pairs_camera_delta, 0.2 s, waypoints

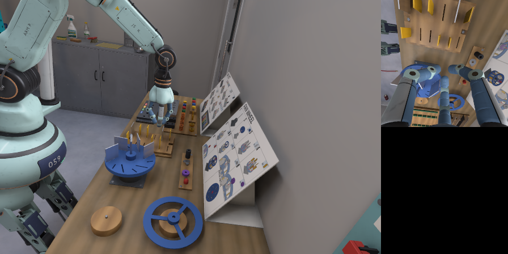R -125 -21 839, -16 87 47, 93 29 -24, 18, tips 0 -17 147, 15 9 146, -14 9 146. Base. Camera 569, 14 -87 -47

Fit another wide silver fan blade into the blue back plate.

position x=+4 y=-9 z=+55 rotation rx=+1.9 ry=-6.9 rz=-3.8 grip=+1 thumb thumb_x=+0 thumb_y=-1 thumb_z=-1 index index_x=+0 index_y=+0 index_z=+0 middle middle_x=+0 middle_y=+0 middle_z=+0
